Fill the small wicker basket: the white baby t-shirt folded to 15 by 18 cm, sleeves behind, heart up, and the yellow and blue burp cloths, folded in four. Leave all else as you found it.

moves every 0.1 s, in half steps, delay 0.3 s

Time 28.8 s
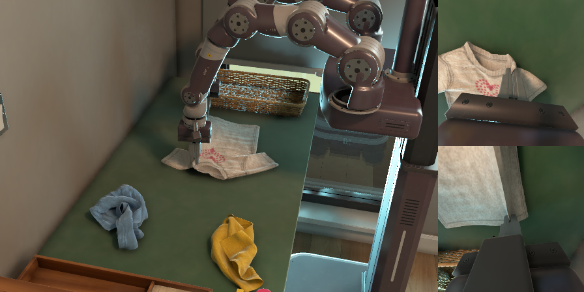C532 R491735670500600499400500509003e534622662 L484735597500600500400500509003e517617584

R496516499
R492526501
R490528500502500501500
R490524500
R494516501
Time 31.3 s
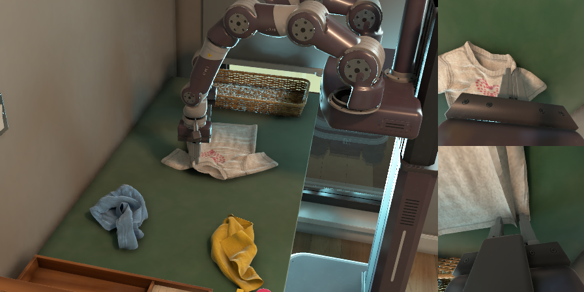C532 R488741670500600500400500509036e533631662 L484735597500600500400500509003e517617584

R473480503
R473488503
R482494501
R490496500
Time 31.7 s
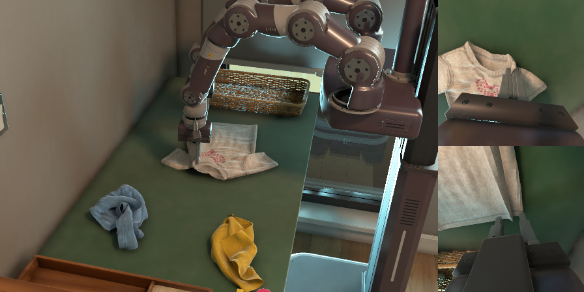C532 R485735670500600500400500509036e533627662 L484734597500600500400500509003e517617584

hold
hold
R503498500
hold
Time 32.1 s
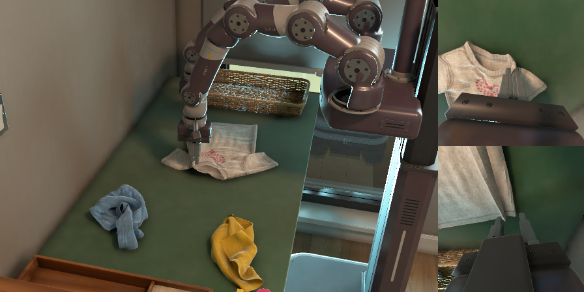C532 R481734671500600500400500509036e532629662 L484735597500600500400500509003e517617584

R497504498
R492510497
R488518496
R488524496
R492528497
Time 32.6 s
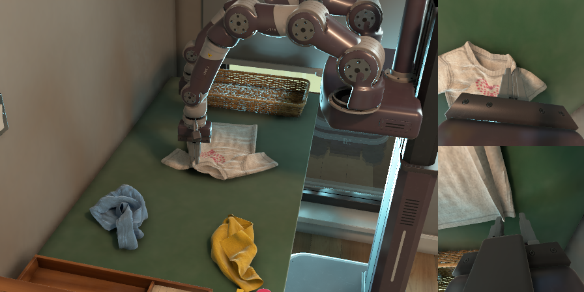C532 R480735670500600500400500509036e532630662 L484734597500600500400500509003e517617584

R500528497
R501522498
R501514498
R503508500
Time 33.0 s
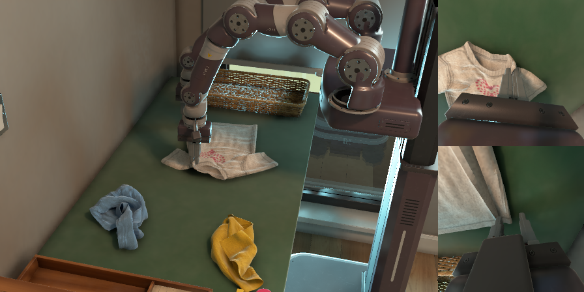C532 R478741670500600500400500509036e531638661 L484735597500600500400500509003e517617584

hold
hold
hold
hold
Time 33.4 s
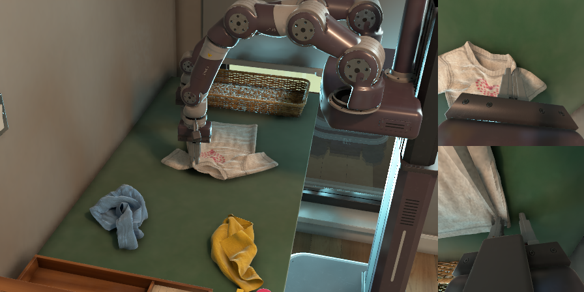C532 R478744670500600500400500509036e532642661 L484734597500600500400500509003e517617584

R503502500
R503504500
hold
hold
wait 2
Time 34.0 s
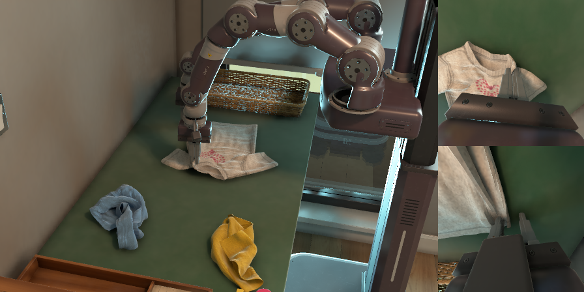C532 R478744670500600500400500509036e532643661 L484734597500600500400500509003e517617584

R503502500500500500491
hold
hold
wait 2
R501500498499500502491
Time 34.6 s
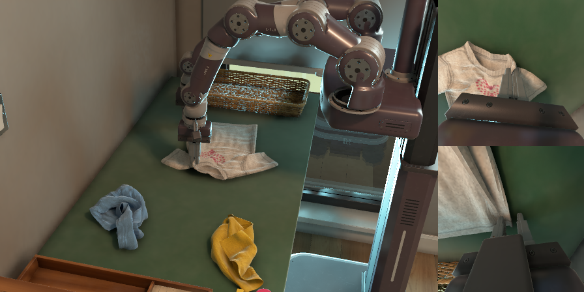C532 R478744670500600500400500509027e532643661 L484734597500600500400500509003e517617584

hold
R502502501
hold
R503502500502500501491
